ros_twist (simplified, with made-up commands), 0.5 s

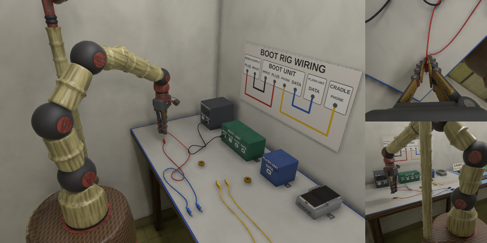R 301 441 897, 0 0 -100, -44 -90 0, 10. Base. Camera 413 -717 1529, -1 89 -45, 100 0 -2

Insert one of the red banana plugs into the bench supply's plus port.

twist: {linear: {x: 0.054, y: 0.070, z: 0.006}, angular: {x: 0.00, y: 0.01, z: -1.09}}
gripper: {position: 0.000}
cmd_vel: {linear: {x: 0.000, y: 0.000}, angular: {z: 0.000}}
